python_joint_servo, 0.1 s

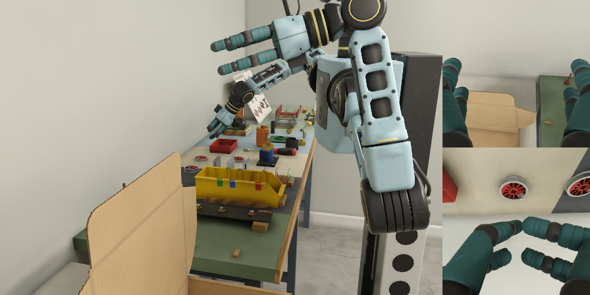R joints 11 102 -33 122 57 -41 -31, 472 -429 966, 57 -10 -81, 20 98 2, 0, tips 1 0 132, 19 13 106, -19 13 106, -19 -13 106. L joints -3 57 79 140 -90 95 -76, 338 399 1326, 95 -8 -29, -10 -99 -4, 112, tips 19 66 131, 19 -66 131, -19 -66 131, -19 66 131. Torso joints 736. Base. Camera 289 1081 1366, 9 -95 -28, -100 -9 -1
right.servo_j([0.191, 1.782, -0.569, 2.122, 0.992, -0.711, -0.535])
right.gripper.move(0.000)
right.move_thumb(0.001, 0.000, 0.132)
right.move_index(0.019, 0.013, 0.106)
right.move_middle(-0.019, 0.013, 0.106)
right.move_ring(-0.019, -0.013, 0.106)
left.servo_j([-0.049, 0.988, 1.372, 2.449, -1.574, 1.656, -1.323])
left.gripper.move(0.112)
left.move_thumb(0.019, 0.066, 0.131)
left.move_index(0.019, -0.066, 0.131)
left.move_middle(-0.019, -0.066, 0.131)
left.move_ring(-0.019, 0.066, 0.131)
torso.move(0.736)
base.move(0.000, 0.000, 0.000)

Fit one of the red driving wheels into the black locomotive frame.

right.gripper.move(0.035)
right.move_thumb(0.009, -0.031, 0.138)
right.move_index(0.019, 0.035, 0.126)
right.move_middle(-0.019, 0.035, 0.126)
right.move_ring(-0.019, -0.035, 0.126)
